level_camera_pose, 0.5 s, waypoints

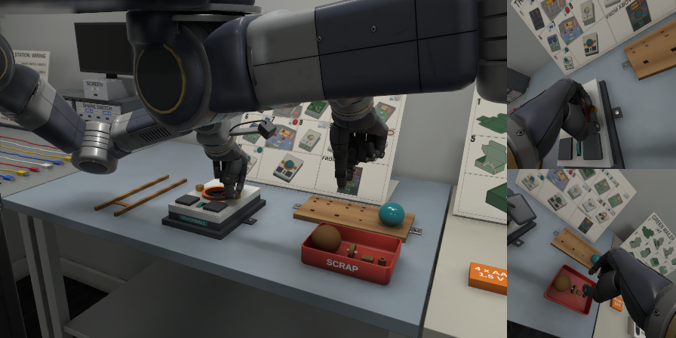R 153 229 645, -1 100 0, 48 0 88, 12, tips 15 28 124, 15 66 126, 6 44 74, -10 40 66, -21 39 59. L -36 333 810, 1 100 0, -24 0 -97, 6, tips 17 -30 106, 18 -60 108, 6 -43 74, -10 -40 66, -21 -39 59. Base. Camera 382, 0 32 95, 100 0 0
R538557411499600500548500588012t500500500i500500500m500500500r500500500l500500500 L491583453501600500476500403006t500500500i500500500m500500500r500500500l500500500 B500500500

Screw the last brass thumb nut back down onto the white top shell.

R538557411500600500548500588012 L491584453500600499409500458000t501497499i500504499m500500495r500500495l500499496
